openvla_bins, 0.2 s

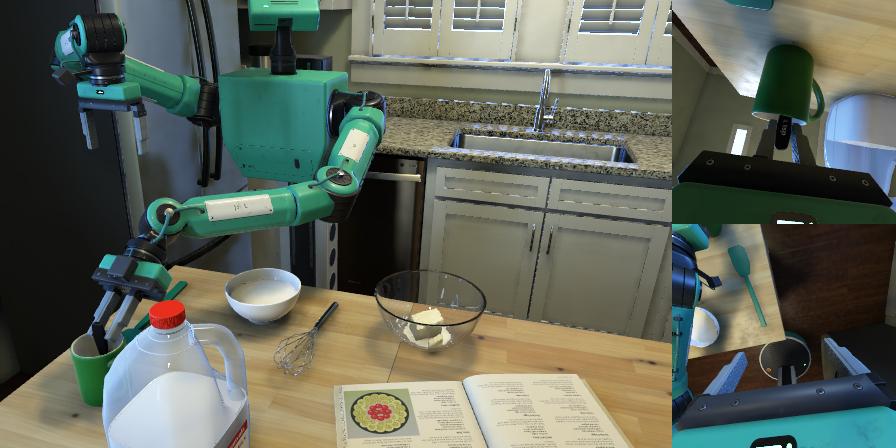R -434 -157 1067, -1 92 39, -95 -13 29, 110. L -359 168 836, -27 82 -51, 95 15 -27, 21. Camera 591, 1 -92 -38

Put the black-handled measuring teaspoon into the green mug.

128 128 128 128 128 128 255 128 128 128 128 128 128 82
